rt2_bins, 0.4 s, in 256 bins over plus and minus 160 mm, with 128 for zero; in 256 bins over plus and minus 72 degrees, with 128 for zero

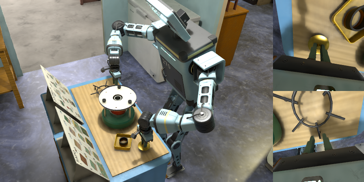R 393 -258 83, 0 0 -100, 0 -100 0, 28. L 446 299 44, 0 0 -100, 0 -100 0, 14. Base. Camera 937 1118 1247, -36 -68 -64, -89 45 2

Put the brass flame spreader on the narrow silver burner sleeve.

0 128 128 128 128 128 128 191 128 127 147 128 128 128 255 128 128 128
